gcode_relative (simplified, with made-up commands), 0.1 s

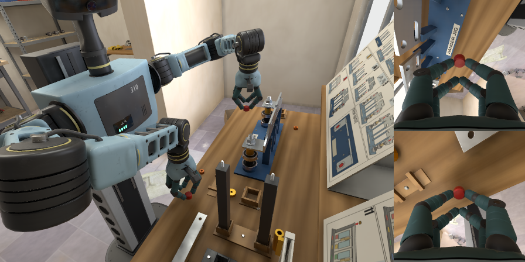R 308 -45 40, 0 0 -100, -46 -89 0, 17, tips 18 -17 130, 19 16 130, -19 6 128, -19 -7 128. L 403 289 194, -6 16 -99, -94 -34 0, 17, tips 19 17 131, 19 -16 130, -19 -7 127, -19 6 128. Base. Camera 583 -396 543, -42 72 -55, 89 45 -10

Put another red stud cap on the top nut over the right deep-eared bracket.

T1 G91 G1 X10.7 Y4.1 Z14.3 A0.2 B0.1 C9.0 S2.3
T2 G91 G1 X0.0 Y0.0 Z0.0 A0.0 B0.0 C0.0 S1.5
